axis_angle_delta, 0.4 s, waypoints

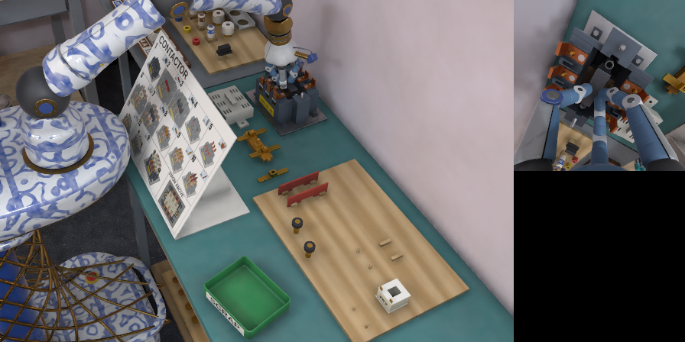R 672 22 943, 16 0 -99, -99 -3 -16, 7, tips 0 -21 146, 5 4 146, -6 4 146. Base. Camera -54 -1100 2006, 35 59 -73, 88 -47 4

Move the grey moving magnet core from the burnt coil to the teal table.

position: 0.1 0.0 0.6; rotation: -0.83 0.55 -0.08 0.1; gripper: 0.7; thumb: 0.0 1.7 -0.8; index: -1.9 -1.2 -1.4; middle: 1.8 -1.1 -1.3
base: 0.0 0.0 0.0
